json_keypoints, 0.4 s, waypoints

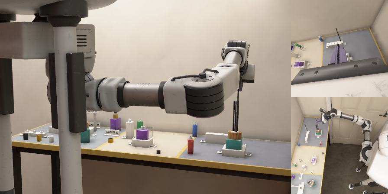R 855 -154 253, 72 35 -60, 44 -90 -1, 3. Base. Camera -406 -859 422, 73 67 -14, 68 -74 0
{"arm": {"points": [769.2, -196.6, 324.9, 850.4, -143.7, 253.1, 860.6, -164.6, 253.0]}, "base": [0.0, 0.0, 0.000]}

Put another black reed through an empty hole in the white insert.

{"arm": {"points": [770.0, -196.1, 267.1, 851.8, -144.6, 195.3, 860.6, -162.8, 195.2]}, "base": [-0.1, 0.0, 0.000]}
